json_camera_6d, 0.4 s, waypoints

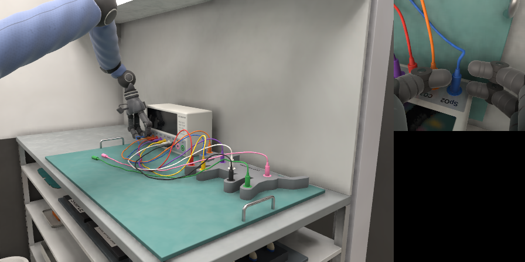R -230 29 1397, 27 96 8, -59 10 80, 20, tips 0 -22 159, 15 20 160, -15 21 160. Base. Camera 1230, 0 -98 -19
{"arm": {"position": [-0.230, 0.029, 1.397], "rotation": [-0.760, 0.266, -0.593, -0.591, 0.097, 0.801], "gripper": 0.020, "thumb": [0.000, -0.022, 0.159], "index": [0.015, 0.020, 0.160], "middle": [-0.015, 0.021, 0.160]}, "base": [0.000, 0.000, 0.000]}

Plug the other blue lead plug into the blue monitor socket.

{"arm": {"position": [-0.231, 0.029, 1.396], "rotation": [-0.760, 0.265, -0.593, -0.591, 0.097, 0.801], "gripper": 0.022, "thumb": [0.000, -0.024, 0.159], "index": [0.015, 0.021, 0.160], "middle": [-0.015, 0.020, 0.160]}, "base": [0.000, 0.000, 0.000]}
